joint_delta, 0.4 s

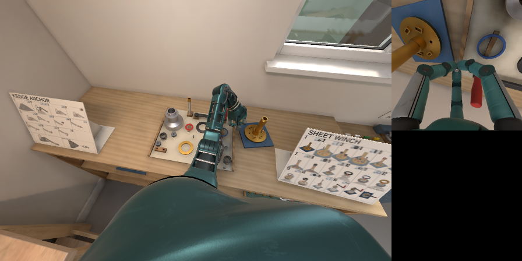R joints 35 43 76 -55 -111 -90, 447 -395 113, 4 -30 -95, 80 58 -15, 5, tips 0 -10 152, 9 5 152, -10 6 152. Torso joints 622. Base. Camera 98 -23 705, 53 -19 -83, -33 -94 0

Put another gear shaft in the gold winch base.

R585562355529546557495t500503499i497498498m504495497 B500500500
